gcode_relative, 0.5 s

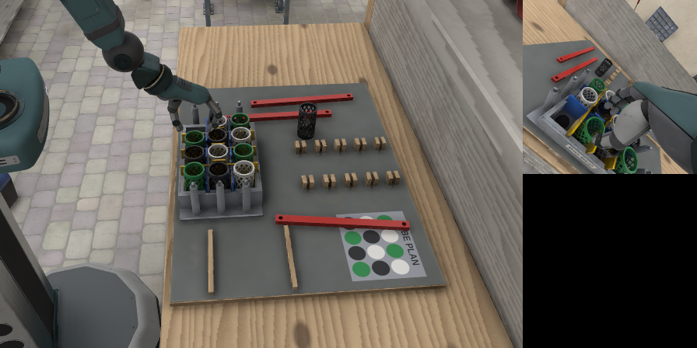R 460 -25 144, 2 1 -100, 99 -12 2, 51, tips 15 13 124, 25 80 126, 6 78 126. Base. Camera 372 -868 843, 19 67 -71, 97 -26 2

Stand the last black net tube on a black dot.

G91 G1 X97.5 Y16.9 Z15.7 A0.0 B0.4 C3.5 S70.5
M100 (thumb) 0.0 2.7 0.0
M100 (index) -1.0 -1.9 0.2
